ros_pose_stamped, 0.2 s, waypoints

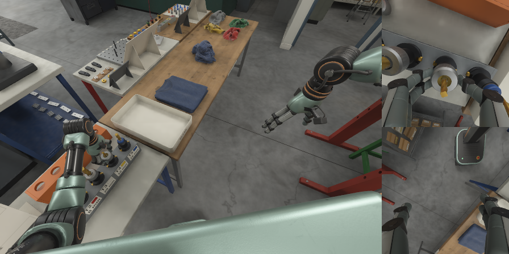R 394 -397 419, 0 0 -100, 0 100 0, 126, tips 0 -75 146, 12 74 147, -12 74 147. L 509 336 164, 0 0 -100, 94 -34 0, 41, tips 0 29 145, 12 -30 146, -12 -28 146. Base. Camera 125 -13 875, 56 -9 -82, -16 -99 0
right_pose: {position: {x: 0.3941, y: -0.3965, z: 0.4195}, orientation: {x: 0.000, y: -1.000, z: -0.001, w: 0.001}}
right_gripper: {position: 0.1261}
right_thumb: {thumb_x: 0.0000, thumb_y: -0.0749, thumb_z: 0.1456}
right_index: {index_x: 0.0115, index_y: 0.0737, index_z: 0.1467}
right_middle: {middle_x: -0.0115, middle_y: 0.0737, middle_z: 0.1467}
left_pose: {position: {x: 0.5094, y: 0.3365, z: 0.1644}, orientation: {x: 0.820, y: 0.573, z: -0.002, w: 0.001}}
left_gripper: {position: 0.0413}
left_thumb: {thumb_x: 0.0000, thumb_y: 0.0291, thumb_z: 0.1453}
left_index: {index_x: 0.0115, index_y: -0.0303, index_z: 0.1465}
left_middle: {middle_x: -0.0115, middle_y: -0.0284, middle_z: 0.1464}
base: {forward: 0.0000, left: 0.0000, turn_left: 0.000}

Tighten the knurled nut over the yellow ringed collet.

right_pose: {position: {x: 0.3942, y: -0.3963, z: 0.4195}, orientation: {x: 0.000, y: -1.000, z: -0.001, w: 0.001}}
right_index: {index_x: 0.0115, index_y: 0.0736, index_z: 0.1468}
right_middle: {middle_x: -0.0115, middle_y: 0.0736, middle_z: 0.1468}
left_pose: {position: {x: 0.5094, y: 0.3361, z: 0.1646}, orientation: {x: 0.929, y: 0.370, z: -0.002, w: 0.000}}
left_gripper: {position: 0.0255}
left_thumb: {thumb_x: 0.0000, thumb_y: -0.0029, thumb_z: 0.1313}
left_index: {index_x: 0.0115, index_y: -0.0043, index_z: 0.1385}
left_middle: {middle_x: -0.0115, middle_y: -0.0026, middle_z: 0.1377}
